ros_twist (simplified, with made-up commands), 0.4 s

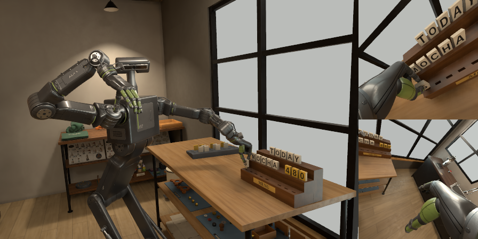R 304 -388 465, 0 0 -100, 100 0 0, 96, tips 15 -12 123, 21 106 124, 4 106 125, -13 107 122, -28 104 102. L 598 217 115, 4 5 -100, -61 -79 -6, 1, tips 15 -34 124, 16 -56 126, 7 -45 63, -10 -42 56, -22 -41 51. Base. Camera 956 -1159 566, -48 86 -15, 88 48 -6

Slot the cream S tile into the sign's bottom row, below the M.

right_twist: {linear: {x: 0.000, y: 0.000, z: 0.000}, angular: {x: 0.00, y: 0.00, z: 0.00}}
right_gripper: {position: 0.096}
right_thumb: {thumb_x: 0.000, thumb_y: 0.000, thumb_z: 0.000}
right_index: {index_x: 0.000, index_y: 0.000, index_z: 0.000}
right_middle: {middle_x: 0.000, middle_y: 0.000, middle_z: 0.000}
right_ring: {ring_x: 0.000, ring_y: 0.000, ring_z: 0.000}
right_little: {little_x: 0.000, little_y: 0.000, little_z: 0.000}
left_twist: {linear: {x: -0.004, y: 0.001, z: 0.001}, angular: {x: 0.00, y: 0.00, z: 0.00}}
left_gripper: {position: 0.000}
left_thumb: {thumb_x: 0.000, thumb_y: 0.000, thumb_z: 0.000}
left_index: {index_x: 0.000, index_y: 0.000, index_z: 0.000}
left_middle: {middle_x: 0.000, middle_y: 0.000, middle_z: 0.000}
left_ring: {ring_x: 0.000, ring_y: 0.000, ring_z: 0.000}
left_little: {little_x: 0.000, little_y: 0.000, little_z: 0.000}
cmd_vel: {linear: {x: 0.000, y: 0.000}, angular: {z: 0.000}}
